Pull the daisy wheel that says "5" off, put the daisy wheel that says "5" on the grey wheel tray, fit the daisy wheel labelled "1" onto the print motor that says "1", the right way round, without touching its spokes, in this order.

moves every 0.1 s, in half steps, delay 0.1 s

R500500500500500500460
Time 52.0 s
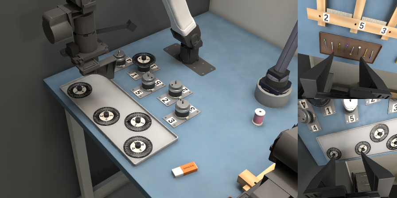C541 R471656456503600502562500422075 L563658340502600502562500422075

R506500509500506500460
R518502525500514500460
R534502544499522502476
R548502560499530502500
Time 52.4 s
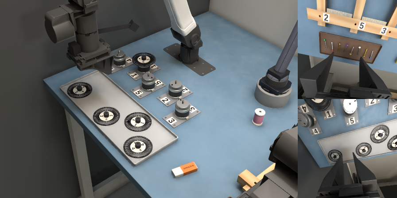C541 R473656458504600502559499420031 L563658340502600502562500422075

R558504570499536502500
R565508577499540502500
R568510584499542502500
R570510585500542500500
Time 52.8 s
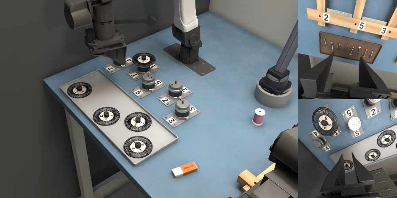C541 R483657471503600501541500409025 L563658340502600502562500422075

R566510580498540499500
R563516574498538499500
R549522558498532499500
R533526534498524499500
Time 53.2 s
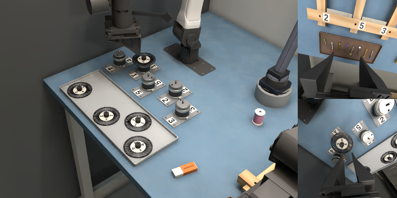C541 R496660488503600500513500401025 L563658340502600502562500422075

R517524518499516502500
hold
hold
hold
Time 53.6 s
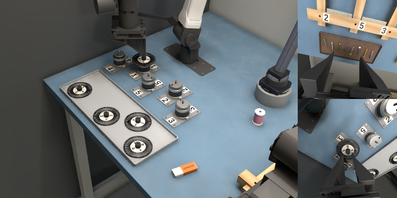C541 R499663491502600500504500400025 L563658340502600502562500422075

R504514498498500499500
R505528496
R504532498501500498500
R501526498
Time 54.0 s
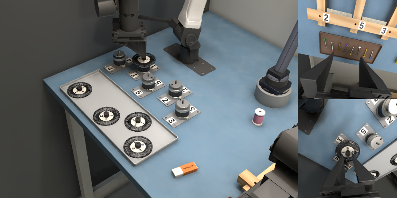C541 R499667491502600499504499400025 L563658340502600502562500422075

R501516498
hold
hold
R501502498500500500475
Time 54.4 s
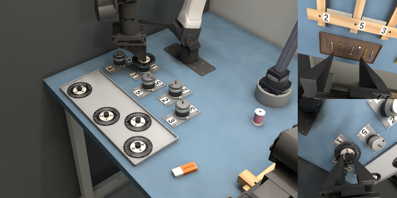C541 R499669490503600500505500400025 L563658340502600502562500422075

hold
R502504501
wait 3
R498494496499500502500
R496484495496500502500
R495474497
R494466494498500503500
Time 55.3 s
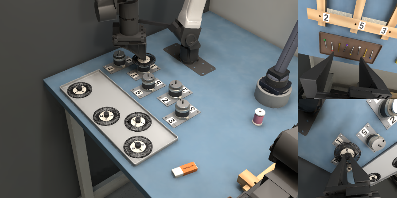C541 R499669490503600500505499400013 L563658340502600502562500422075

R486458484499502502500
R473456472500504500500
R452474447500506500500
R439492427501510498500
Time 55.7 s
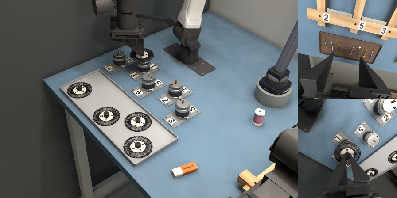C541 R497663488502600500504500400013 L563658340502600502562500422075

R430502415501512498500
R425504412501512498500
R422508410500512500500
R426516415500512500500
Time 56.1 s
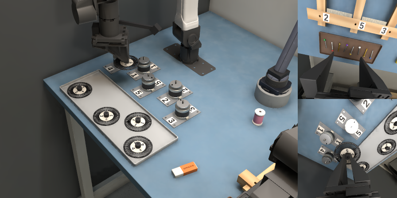C541 R485662474503600500497500400013 L563658340502600502562500422075

R437540426500510500500
R455562444500510500500
R477568469
R492556486501506498500
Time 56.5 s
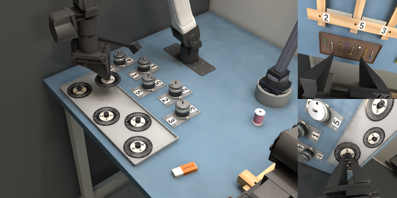C541 R473668460503600500490500401013 L563658340502600502562500422075

R500534496
hold
hold
hold
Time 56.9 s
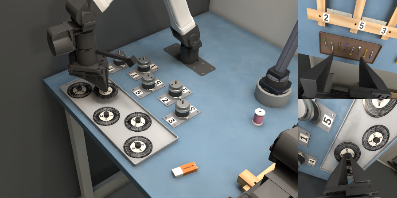C541 R471675459503600500487500401013 L563658340502600502562500422075

R504514498
R505524496
R504530498
R503528499
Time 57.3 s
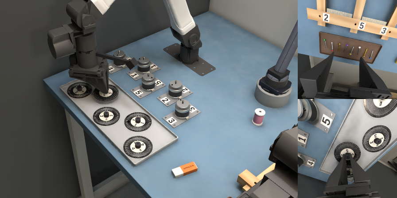C541 R471677458503600500487500401013 L563658340502600502562500422075

R503522499
R503516499501498498510
R503512499503500499507
hold
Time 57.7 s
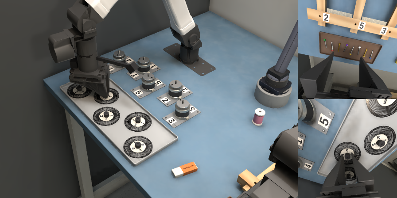C541 R471680459503600500487501401023 L563658340502600502562500422075

R502510501501500498500
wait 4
R501486498500500500500
R503464495500502500504
R515448479499504502500
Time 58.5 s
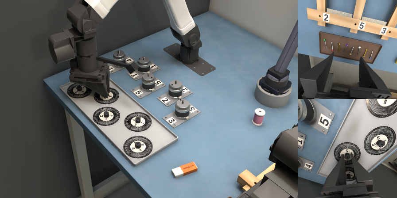C541 R472680458503600500487501401020 L563658340502600502562500422075

R530448459501508503500
R548464440500510504500
R559484431501512503500
R563494424499512502500
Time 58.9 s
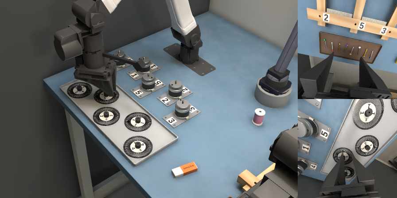C541 R478672450503600501482501402024 L563658340502600502562500422075

R563496424500512500500
R564500426502512501500
R557506434502510501500
R545518453503508499500
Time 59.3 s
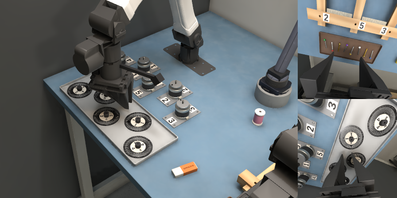C541 R489672438502600501475501403024 L563658340502600502562500422075

R530526474503506499500
R517520487
hold
hold
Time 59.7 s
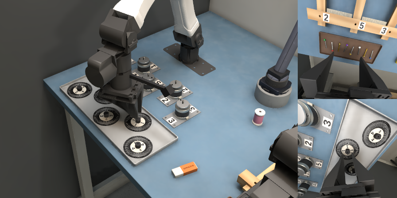C541 R496675432502600501471502404024 L563658340502600502562500422075

hold
R503518499
R505530496501500498500
R504532498
R503526499
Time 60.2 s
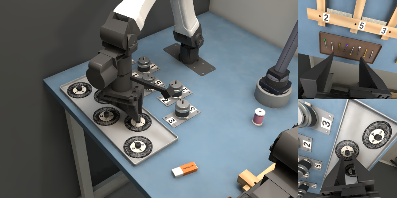C541 R496677431503600501471502404024 L563658340502600502562500422075

R503516499500500500500
hold
hold
R502506501501500498475
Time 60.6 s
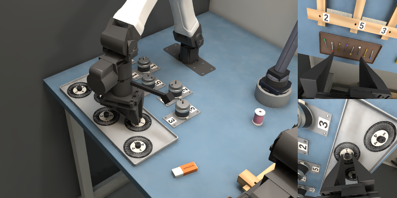C541 R496680431503600501471502404024 L563658340502600502562500422075

hold
hold
hold
R503504499
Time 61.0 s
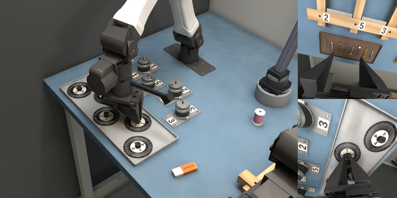C541 R496680431503600501471502404013 L563658340502600502562500422075

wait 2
R501478498500498500500
R500450500498496499500
R498420511497492501500
R502406527499488502500
R505420561499486502500
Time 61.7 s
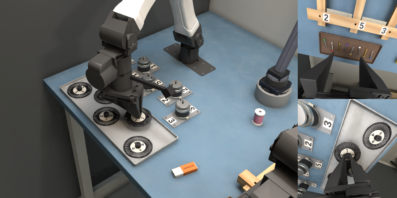C541 R496675432503600502473502404013 L563658340502600502562500422075

R505448592500484500500
R506474614499484502500
R507490615499484502500
R511498619500484500500
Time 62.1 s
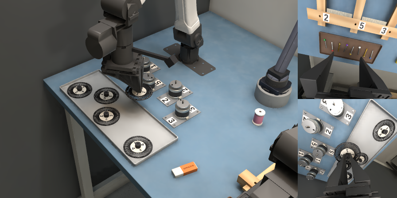C541 R496662444503600501482502402013 L563658340502600502562500422075

R512500618500482500500
R513500616498482499500
R515498617498484499500
R514500612500486500500
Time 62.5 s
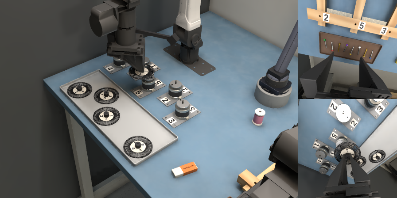C541 R498662466502600501493501400013 L563658340502600502562500422075

R512502603500486500500
R508510580498488499500
R504516554498490499500
R504518528
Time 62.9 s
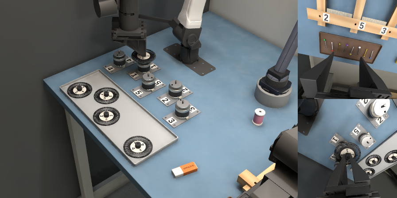C541 R499662487501600501502501400013 L563658340502600502562500422075

R503516511
R501510503
hold
hold
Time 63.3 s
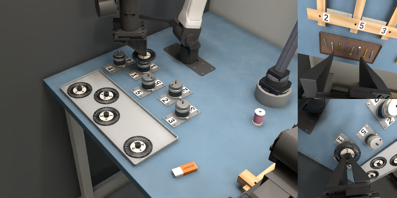C541 R499665491502600501505501400013 L563658340502600502562500422075

R501504498
R502508497
R501510498
R500510500
